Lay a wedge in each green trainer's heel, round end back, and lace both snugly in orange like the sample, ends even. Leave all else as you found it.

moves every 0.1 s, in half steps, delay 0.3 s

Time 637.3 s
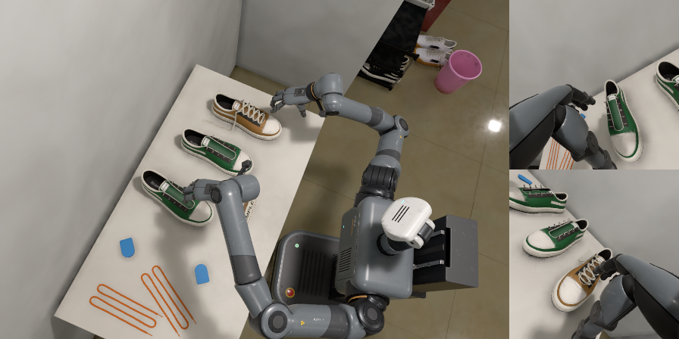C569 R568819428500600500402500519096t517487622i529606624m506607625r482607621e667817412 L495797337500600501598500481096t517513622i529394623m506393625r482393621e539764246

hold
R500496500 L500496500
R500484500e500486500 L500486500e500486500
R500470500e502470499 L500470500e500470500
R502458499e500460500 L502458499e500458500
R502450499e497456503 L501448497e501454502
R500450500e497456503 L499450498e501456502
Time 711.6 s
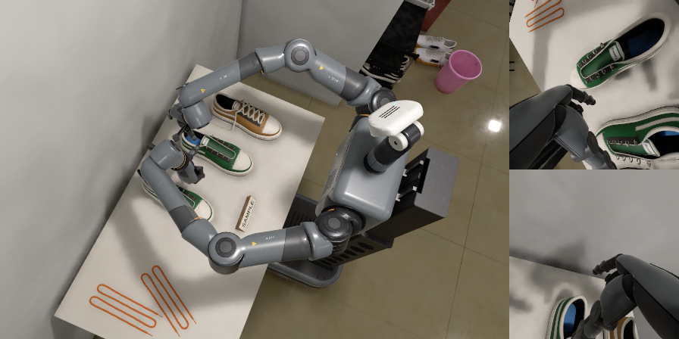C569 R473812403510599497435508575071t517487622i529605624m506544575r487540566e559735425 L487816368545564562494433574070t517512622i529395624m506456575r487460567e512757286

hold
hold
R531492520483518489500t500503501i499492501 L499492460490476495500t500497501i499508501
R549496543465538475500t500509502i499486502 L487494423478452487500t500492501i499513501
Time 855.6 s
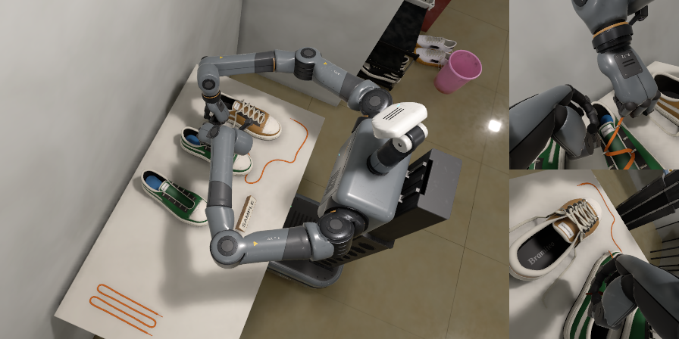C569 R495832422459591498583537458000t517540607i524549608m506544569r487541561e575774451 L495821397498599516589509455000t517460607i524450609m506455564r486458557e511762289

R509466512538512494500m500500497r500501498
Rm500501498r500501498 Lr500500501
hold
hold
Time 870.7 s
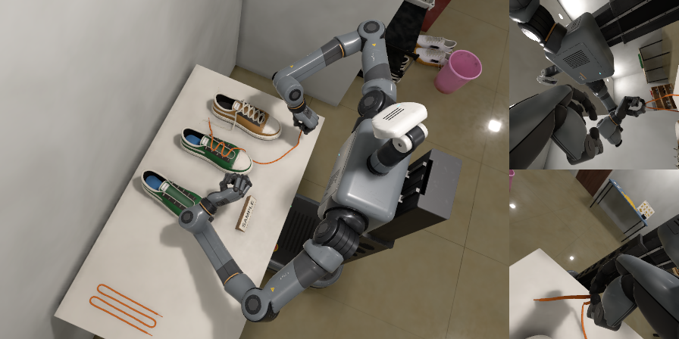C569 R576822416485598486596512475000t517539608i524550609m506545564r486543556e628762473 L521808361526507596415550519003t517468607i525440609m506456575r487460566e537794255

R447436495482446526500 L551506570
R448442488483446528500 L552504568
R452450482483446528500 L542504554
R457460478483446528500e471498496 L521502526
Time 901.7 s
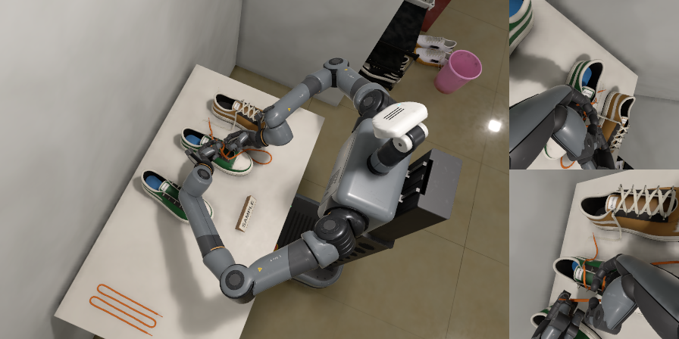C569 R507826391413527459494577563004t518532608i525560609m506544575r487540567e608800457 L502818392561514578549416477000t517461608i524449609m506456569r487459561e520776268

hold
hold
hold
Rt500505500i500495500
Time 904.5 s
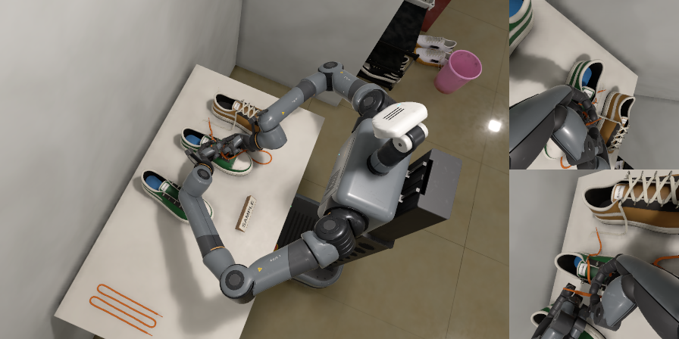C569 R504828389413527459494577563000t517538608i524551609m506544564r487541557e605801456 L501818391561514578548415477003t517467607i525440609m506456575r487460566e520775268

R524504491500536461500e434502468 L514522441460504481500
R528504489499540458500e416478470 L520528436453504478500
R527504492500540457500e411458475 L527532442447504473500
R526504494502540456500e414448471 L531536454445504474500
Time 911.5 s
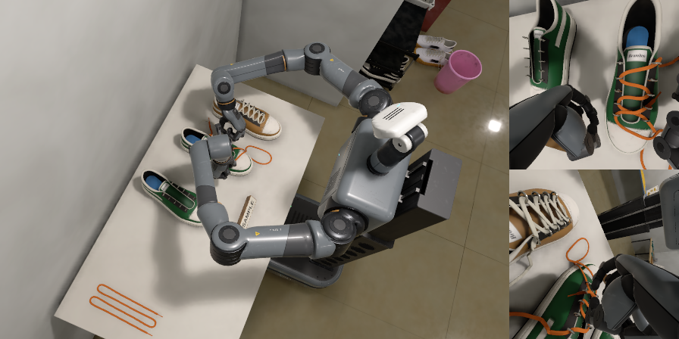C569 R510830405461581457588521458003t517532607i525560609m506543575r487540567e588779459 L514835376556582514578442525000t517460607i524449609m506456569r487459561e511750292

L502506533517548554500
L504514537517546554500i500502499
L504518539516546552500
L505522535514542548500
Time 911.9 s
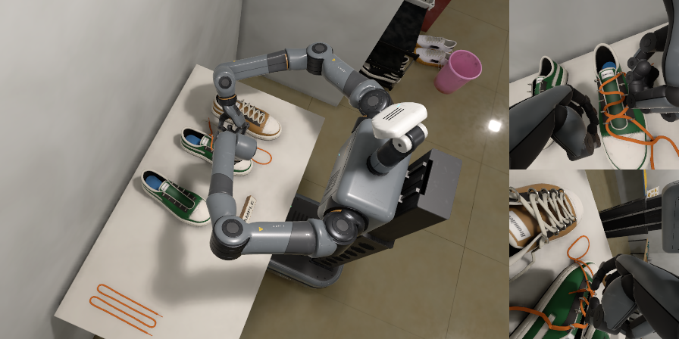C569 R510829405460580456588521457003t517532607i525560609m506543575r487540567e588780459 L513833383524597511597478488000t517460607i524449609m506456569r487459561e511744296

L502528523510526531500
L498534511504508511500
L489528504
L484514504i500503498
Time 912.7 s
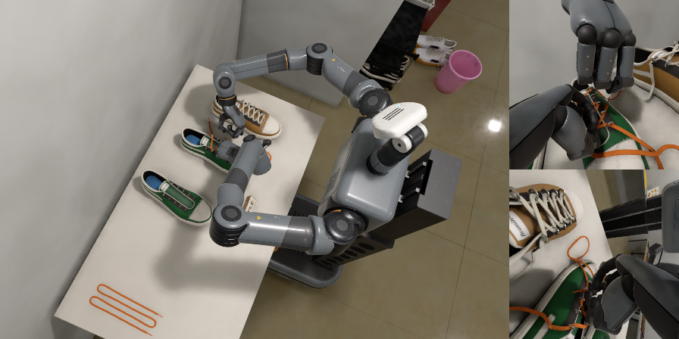C569 R510829405460580456588521457003t517532607i525560609m506543575r487540567e588780459 L510842392491598520588517456000t517460607i524449609m506456569r487459561e511749303

Lt501498500i500502500m500500499
Lm500500501r500500501
Li500502499m500500503r500501502
hold
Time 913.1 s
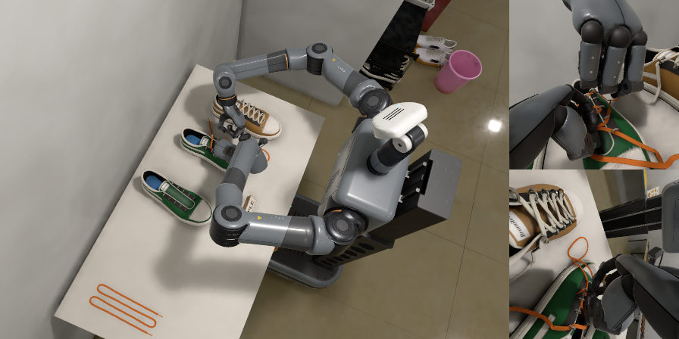C569 R510829405460580456588521457003t517532607i525560609m506543575r487540567e588780459 L508842393491598520588517456000t517460607i524450608m506456565r487458558e511749303

R501498497 Lm500500502r500500502
hold
R499500498 Lr500500501
hold
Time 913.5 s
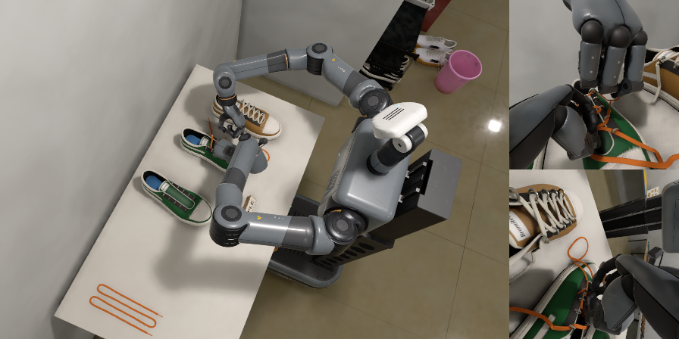C569 R510829405460580456588521457003t517532607i525560609m506543575r487540567e588780459 L508842393491598520588517456000t517460608i524450609m506456568r487459560e511749303

hold
hold
R506514500501500519500
R512526498502500538500
R516530498500500545500
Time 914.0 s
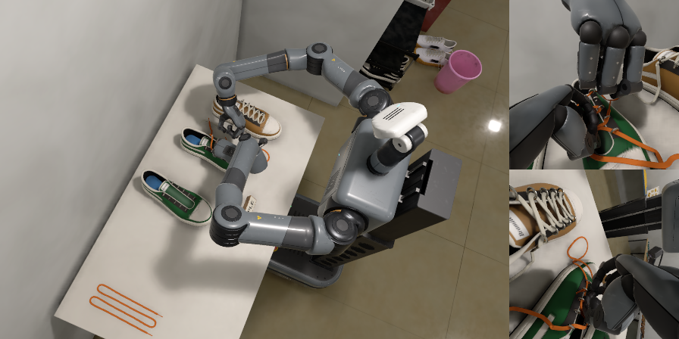C569 R510830405458580456588522457003t517532607i525560609m506543575r487540567e587780459 L508842393491598520588517456000t517460608i524450609m506456568r487459561e511749303

R514528497501498542500
R502524495501498530500
R493520492500500517500
R488516492
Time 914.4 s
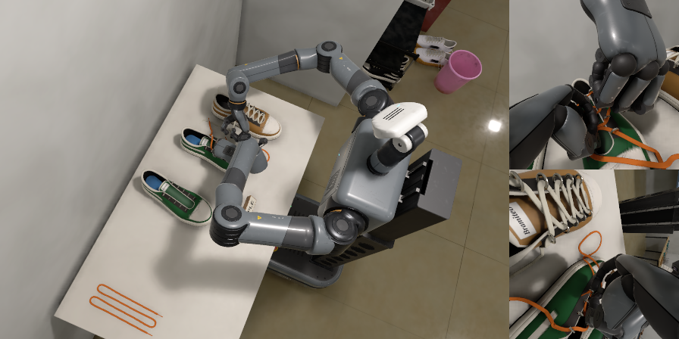C569 R512836404436564457577549459003t517532607i525560609m506543575r487540567e600783464 L508842393491598520588517456000t517460608i524450609m506456568r487459561e511749303

R491510493
R494504496
hold
hold
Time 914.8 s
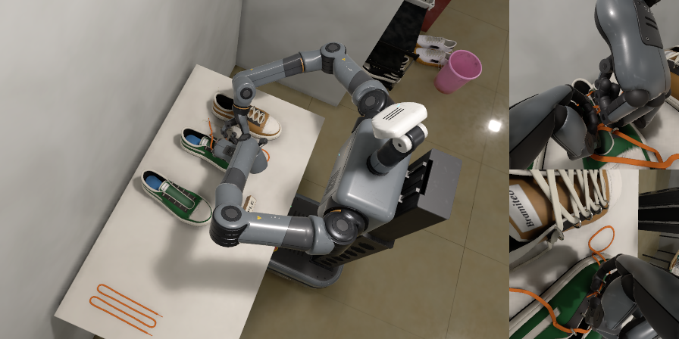C569 R510838403433561457574553458003t517532607i525560609m506543575r487540567e602785464 L508842393491598520588517456000t517460608i524450609m506456568r487459561e511749303

R500500500
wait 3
Lt501497498i500503498
hold
Lm500500499r500500499
hold
Rt500503500i500496500
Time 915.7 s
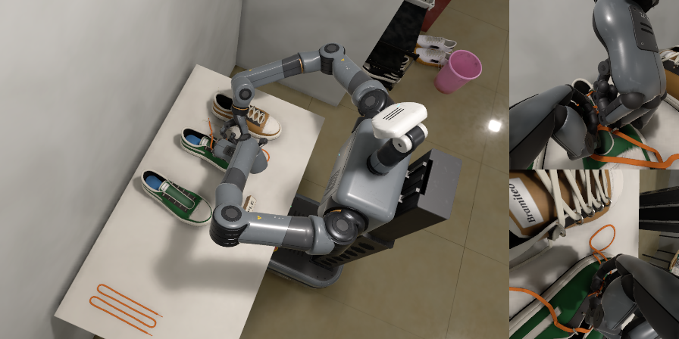C569 R509838403433561457574552458003t517532607i525560609m506543575r487540567e601785463 L508842393491598520588517456000t517460608i524450609m506456568r487459561e511749303

Rt500504500i500495500
Ri500495500
Rt500503501i500495500
Rt500503501i500495500 Lm500500499r500500499
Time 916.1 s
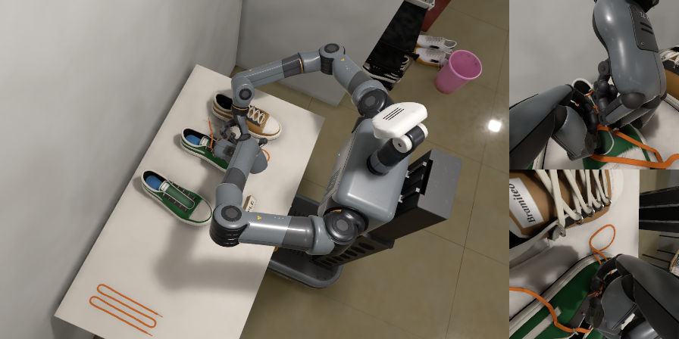C569 R509838403433561457574552458000t517535607i525556609m506543575r487540567e601785463 L508842393491598520588517456000t517460607i524450609m506456567r487459560e511749303

Rt500503500 Lt501496498i500503498
Rt500504500i500495499 L501494497
Rt500505500i500495499 L502478495502500499500
R501498502501498502500 L507466491506496498500t501497499i500502499
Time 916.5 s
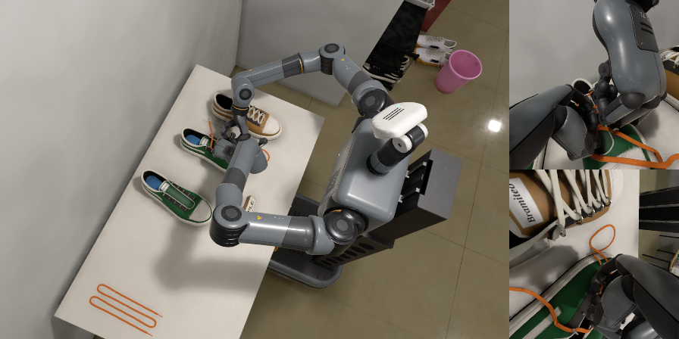C569 R509838403433561457574552458000t517538608i524552609m506543575r487540567e601785463 L508842393491598520588517456000t517460607i524450609m506456567r487459559e511749303

R505490507502490510500t500505499 L512466487512488491500m500500501r500500501
R507484512506482521500t501506499i500497498 L520472486518480486500i500503499
R502482516509472533500t501507499 L527478485523474482500t501496498i500503498
R497482514509464539500t501502499i500500499 L530482484526470479500i500504498m500500499r500500499
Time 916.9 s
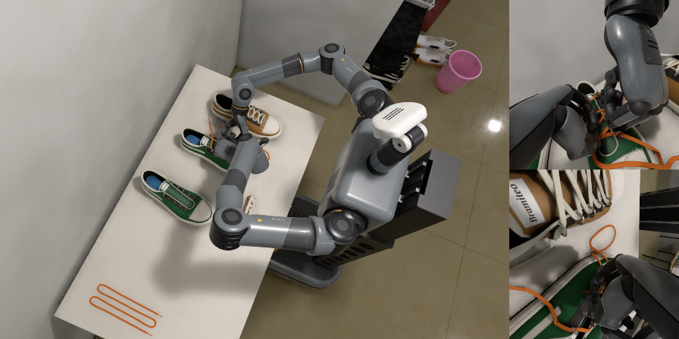C569 R510838403433559456574555461000t517540609i524550610m506543575r487540567e602785464 L509836391493597524590516461000t517460607i524450609m506456567r487459559e511746299

R492480514510460543500 L530484484528470478500t501495498m500499498r500499498
R491480510511460545500i500500499 L527488485524474480500
R490480508509462546500t501502498i500498498 L514494492513484489500t501498499i500502499m500499498
R490478506509460546500m500500499r500500499 L506498498m500500501r500500501
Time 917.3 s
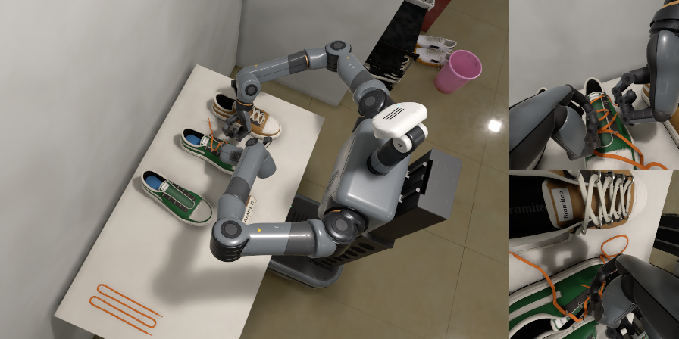C569 R509833406431544442562576483000t517541609i524552610m506543575r487540567e608784466 L516832388500591541598507483000t517460607i524450609m506456566r487458559e511749292

R487476505511460545500t501503498m500500498r500500498 L501500502500500500500i500501499m500501502r500501502
R486476501511460545500i500497498m500500497r500500497 Lt501498499m500501503
R484476498511460545500m500500497r500500497 Lr500501502
R485476495511460545500m500500497r500500497
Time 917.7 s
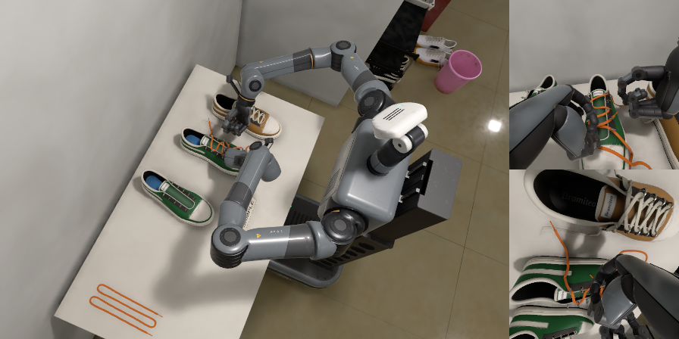C569 R507828407439527425535594505000t517541608i524552609m506543574r487540566e612785467 L518831387502589546599503490000t517460607i524450609m506455566r487458559e511751290

R484476493509462546500t500503498m500500497 Lt501499499m500500501
R482476492509462546500r500501498
R481478490511460545500i500498499
R478476487511460545500t501502499
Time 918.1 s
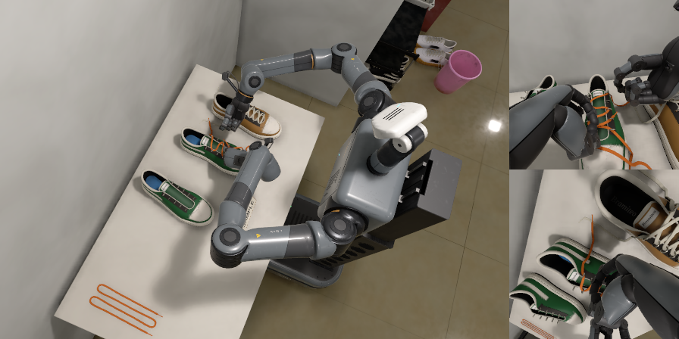C569 R504821406459515410493598519000t517541608i524551609m506544570r487540562e612788466 L518831387502589546599503490000t517460607i524449609m506456568r487459561e511751290

R479478485511460545500
R482480486509466539500
R490488491504480522500
hold
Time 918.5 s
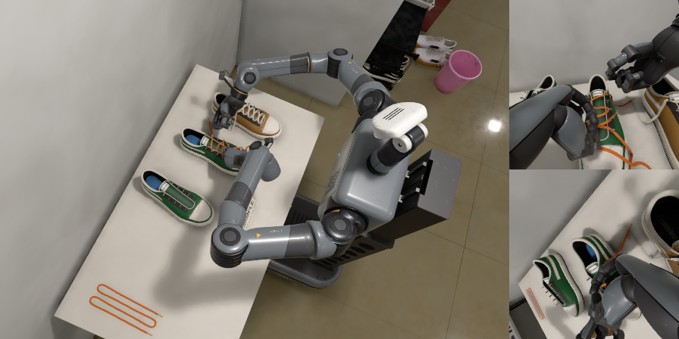C569 R501817403480513403460589520000t516541608i524551609m506544569r487541561e608792462 L518831387502589546599503490000t517460607i524449609m506456569r487459561e511751290

hold
hold
Rt500502499i500499499
Rt500501499 Li500501499
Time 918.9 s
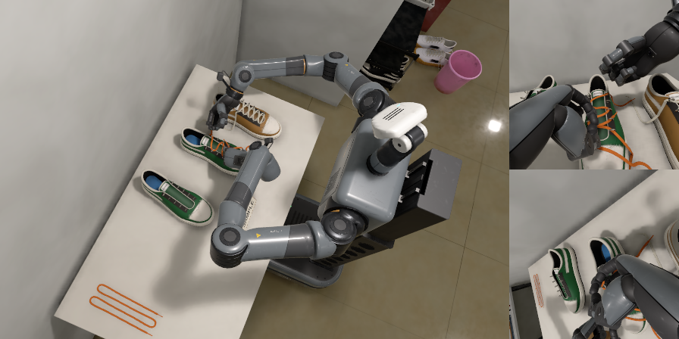C569 R500815402487513402450584518000t517541608i524551609m506543569r487541561e606794461 L518831387502589546599503490000t517460607i524449609m506456569r487459561e511751290

Rt500497499i500503499m500500501r500499501
Rt500492500i501508500m500500504r500499504
Rt500490501i501510501m500500505r500499505
R500500500t501492501i501508501
Ri500503500 Lt500499499
Rt500499500
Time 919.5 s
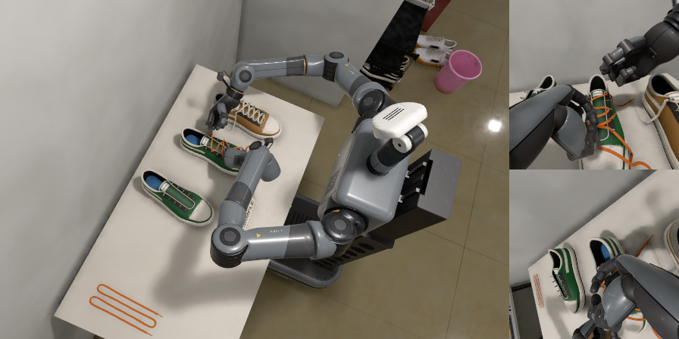C569 R500815402487513402450585518000t516535607i525558609m506543573r487540565e607794461 L518831387502589546599503490000t517460607i524449608m506456569r487459561e511751290

hold
R500494500t500501500 L498500494495506504500
R501476502501502497500 L485500478481522516500
R501468504501508491500i500499500 L475504473469534525500t501498500
R505484502500520477500 L480512499469534525500
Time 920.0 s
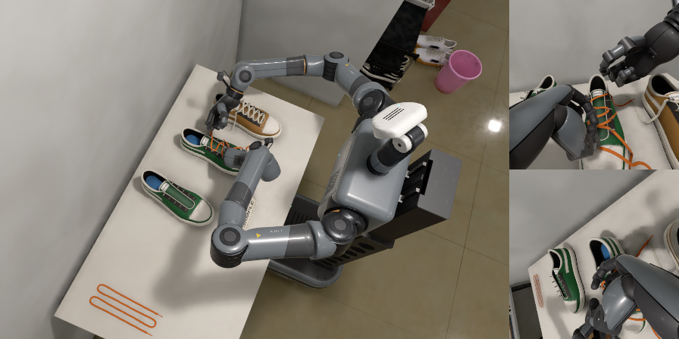C569 R499815402487513402450585518005t517531608i525562609m506543574r487540566e606793461 L518831387502589545599504488000t516460607i524449608m506456569r487459561e511750290

R510504503497528465500 L491522527474530521500e496488555
R512512504496532461500 L498530544480522514500
R513516506497532458500 L501534540487514510500
R511514502496532457500 L500534523493506505500
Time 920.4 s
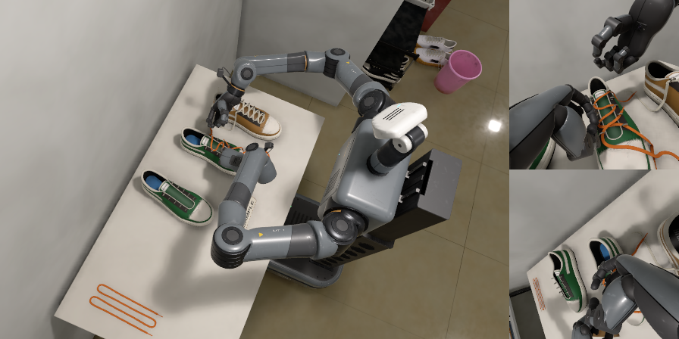C569 R500811402479515403463590522004t517532608i525561609m506543574r487540566e607788464 L514833385495596528593515466000t517460607i524449608m506456569r487459561e511745294

R513512499499532458500 L494530507
R512514498499532458500 L487516501
R511512500499532458500 L484504504i500502499
R511512502497532458500 L482498505t501496498i500504498m500500499r500500499
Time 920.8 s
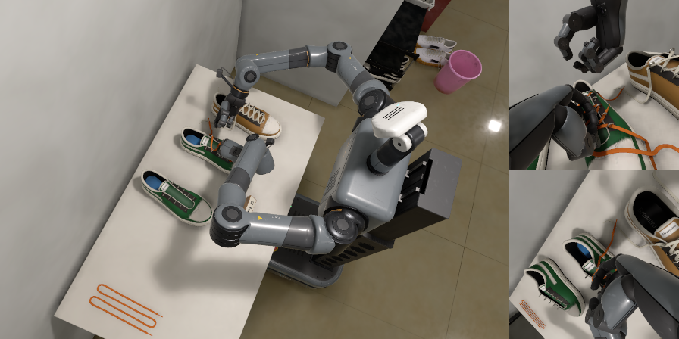C569 R502815404460523411502597524004t517532608i525561609m506543574r487540566e606783466 L513841391491598520588517456000t517460607i524449608m506456569r487459561e511749303

R510512505497534458500 L484498504t501497499m500500498r500499498
R510512503497534458500 L490498502i500503499
R510512498499532458500 Lm500500499r500499500
R510512498499532458500 Lm500500501r500501501
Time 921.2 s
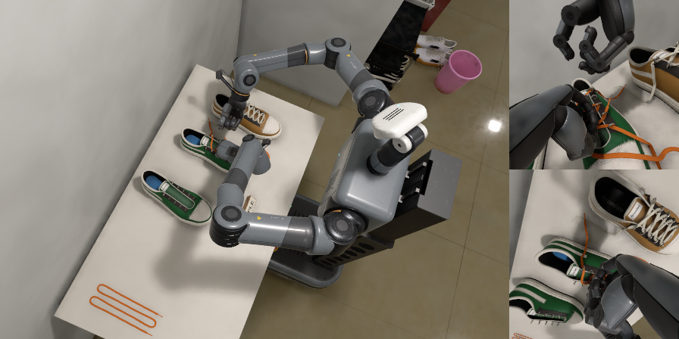C569 R504818404449533420533593518004t517532608i525561609m506543574r487540566e603779466 L510842392491598520588517456000t517460607i524449608m506456568r487459560e511749303

R509512501497532458500 Lt501498499
R507512502497532458500 Lr500501501
R509512501497532458500 Lm500500501
R506512500497532458500
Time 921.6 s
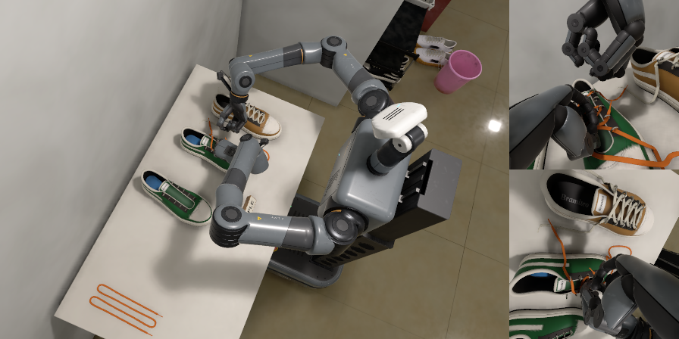C569 R506821404444549433563577503004t517532608i525561609m506543574r487540566e598778465 L509842392491598520588517456000t517460607i524450609m506456567r487458560e511749303

R507514502497532458500
R507512502497532458500
R507512502499532458500
R506512500499532458500
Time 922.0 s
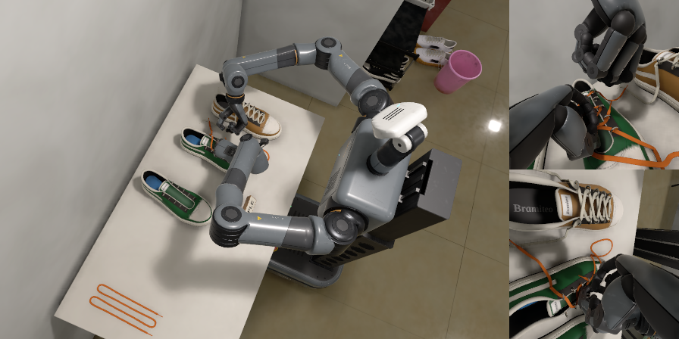C569 R508825405447564445583554483004t517532608i525561609m506543574r487540566e593778462 L509842392491598520588517456000t517460607i524450609m506456568r487459561e511749303

R504510500497530465500
R503506501498516479500
R503502501500504494500
hold
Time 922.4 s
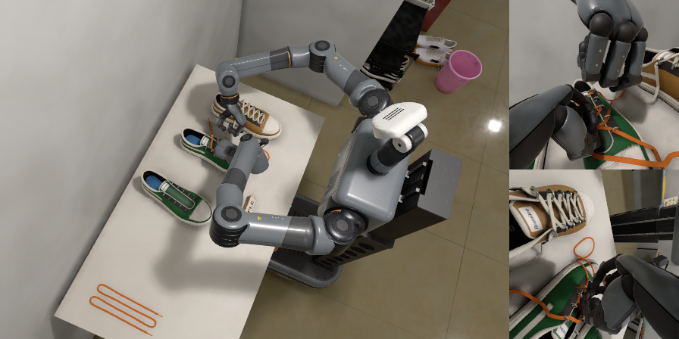C569 R510828406458579456588523459004t517532608i525561609m506543574r487540566e588779459 L509842392491598520588517456000t517460607i524450609m506456568r487459561e511749303

hold
R505518496503512503500
R509536495507522506500
R507540495506522504500
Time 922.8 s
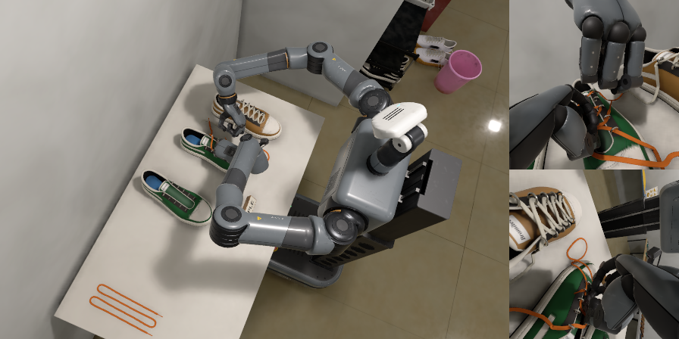C569 R510828406460580456588520457004t517532608i525561609m506543574r487540566e588779459 L509842392491598520588517456000t517460607i524450609m506456568r487459561e511749303

R502532495505516502500
R495526491 L500500500
R490522491
R491518493
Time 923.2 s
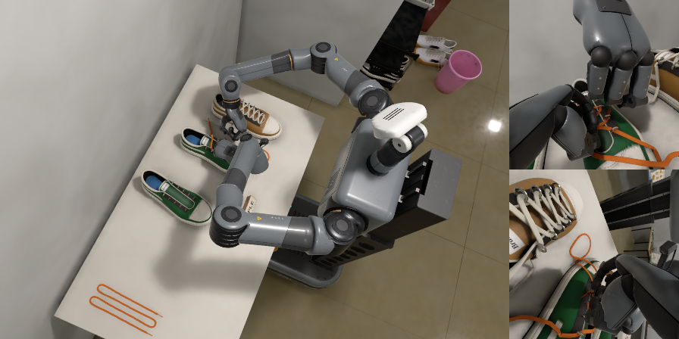C569 R511835405453581465581524446004t517532608i525561609m506543574r487540566e592781461 L509842392491598520588517456000t517460607i524450609m506456568r487459561e511749303

R494514496
R497506497
hold
hold
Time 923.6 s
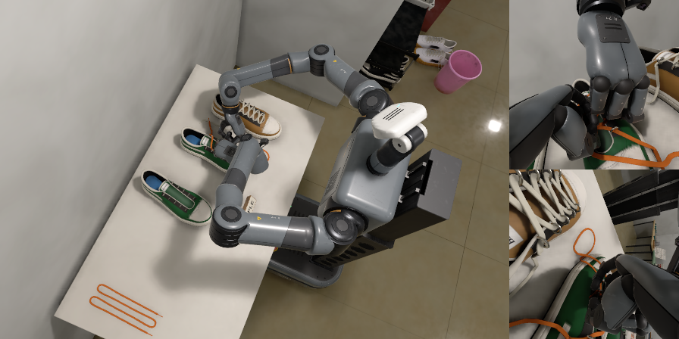C569 R509840404452581467580525445004t517532608i525561609m506543574r487540566e591783459 L509842392491598520588517456000t517460607i524450609m506456568r487459561e511749303

hold
R500500500
hold
hold
R501500502
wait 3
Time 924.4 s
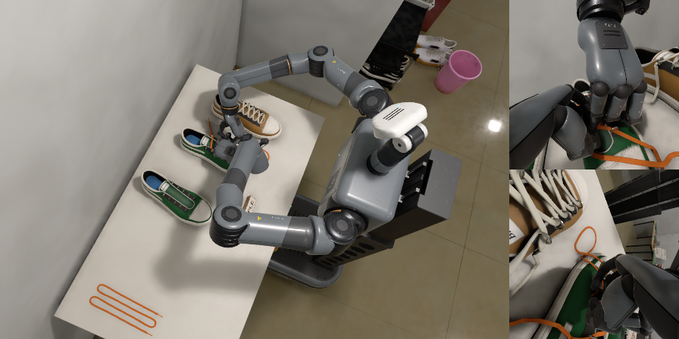C569 R509840403452581467580525445004t517532608i525561609m506543574r487540566e590783459 L509842392491598520588517456000t517460607i524450609m506456568r487459561e511749303

R499500498
R497502499
hold
hold
hold
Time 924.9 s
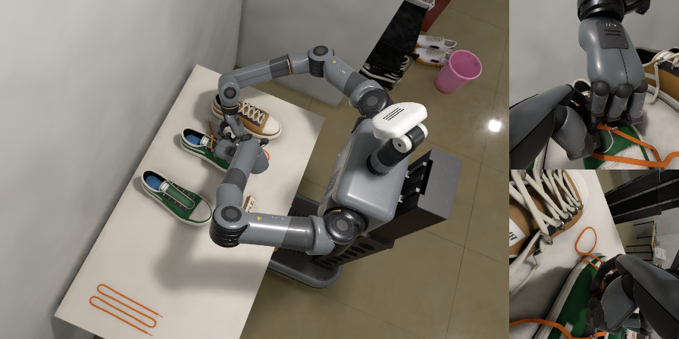C569 R509840404452581467580525445004t517532608i525561609m506543574r487540566e590783459 L509842392491598520588517456000t517460607i524450609m506456568r487459561e511749303

Rt500505500i499495500
hold
Ri499495500
Rt500503500i499495500
Rt500503500i499495500
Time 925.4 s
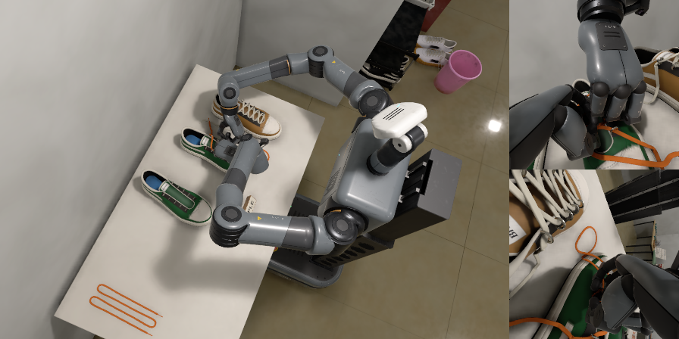C569 R508841404452581467580525445000t517535608i525557609m506543574r487540566e590783459 L509842392491598520588517456000t517460607i524450609m506456568r487459561e511749303

Rt500504500i499495500
Rt500504500i499495499
Rt500505499i499495498
Rt501506499
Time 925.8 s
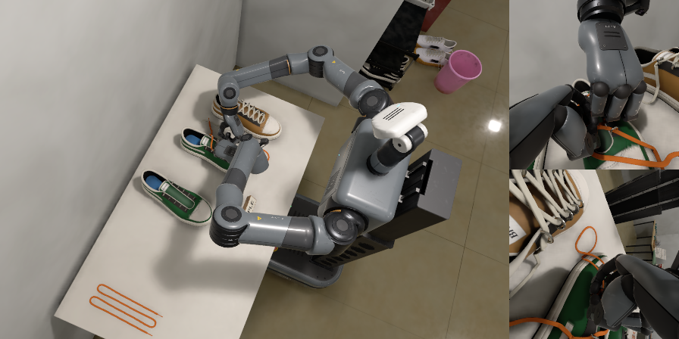C569 R508841404452581467580525445000t517538608i524552610m506543574r487540566e590783459 L509842392491598520588517456000t517460607i524450609m506456568r487459561e511749303

Rt501506499
Rt501502498i500498498
Rt502505497i500495497m500500499r500500499
Rt502506496i500493496m500500497r500500497
hold
Rm500500497r500500497 L501490497
Rm500500497r500500497 L504474494502498499500
R503494501500496506500m500500497 L509464490507494495500
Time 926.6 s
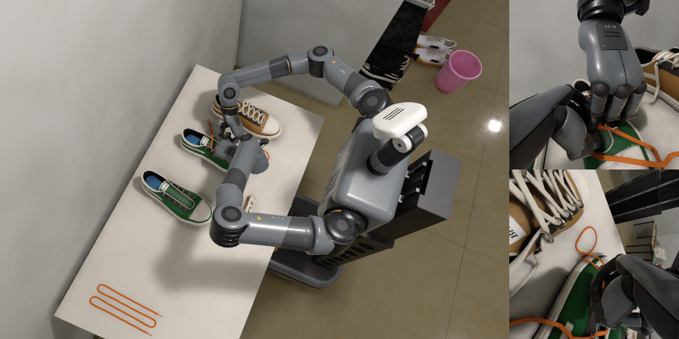C569 R508841404452581467580525445000t517540609i524550609m506544572r487540564e590783459 L509842392491598520588517456000t517460607i524450609m506456568r487459561e511749303

R505488507503490514500m500500497r500500497 L515468488513486490500t501497499
R502484512504480522500m500500497r500500497 L520476486519478484500
R499486513504470533500m500500497 L527482485524472480500i500503498m500500499r500499499
R495488515505464541500m500500497r500501498 L526484484526470479500t501496498i500504498m500500498
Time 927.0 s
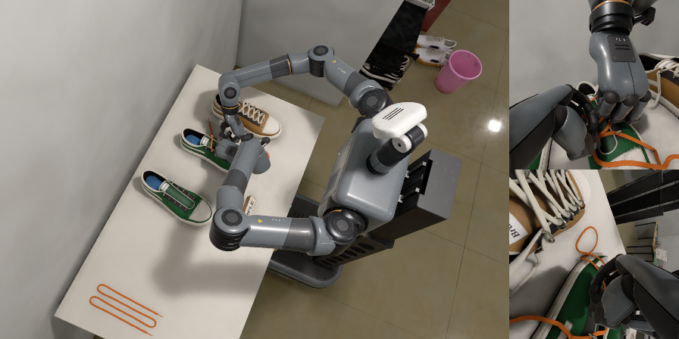C569 R509839405448578465581532450000t517540609i524550609m506544568r487540560e592783460 L511835390494596526592515464000t517460607i524450609m506456568r487459561e511746298

R493486516506462543500m500500497r500501498 L528486483528468478500m500500497r500499498
R492484512506462543500m500501498 L524490489521476483500t501497499i500502499m500500497r500499498
R491482510506462543500r500501499 L511494496510488492500t501498499m500500499r500500499
R493482509506462543500m500501499 Li500501499m500500502r500501501
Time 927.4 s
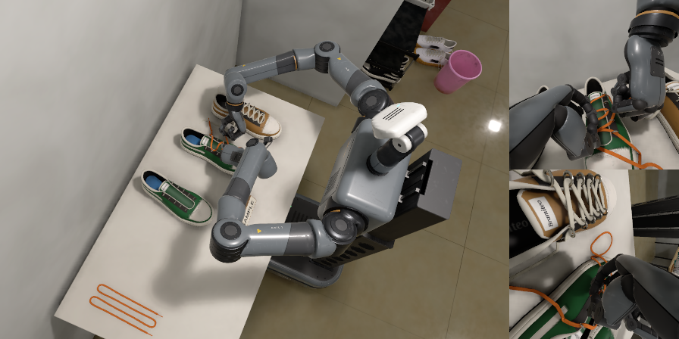C569 R507836407439565455579554471000t517540609i524550609m506544565r487541558e597781463 L517831388501591542599506485000t516460607i524450609m506456567r487458560e511750291

R492482507507462545500r500501499 Lr500501502
R491480505507462545500r500501499
R490476502506462543500 Lt501499499m500500501
R489478500506462543500 Lm500500501r500500501
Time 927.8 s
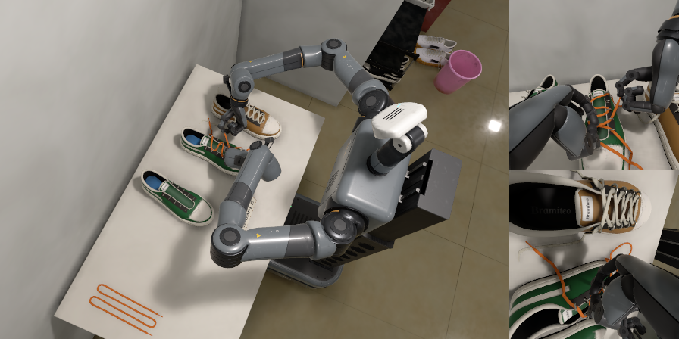C569 R505831409436547439562579495000t517540609i524550609m506545563r487542557e603781466 L518831387502589546600503491000t516460607i524449609m506456567r487459559e511751290

R488478496507462545500
R490478495507462545500
R490476495507462545500 Li500501499
R491478493506462543500
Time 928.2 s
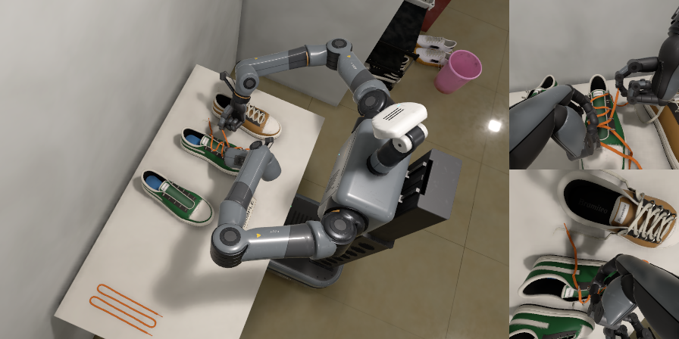C569 R503826408443530424532594513000t517540609i524550609m506545563r486543556e607782466 L518831387502589546600503491000t516460607i524449609m506456568r487459561e511751290

R488478492506462543500
R487478490507462545500
R489480487507462545500
R488478485507462545500
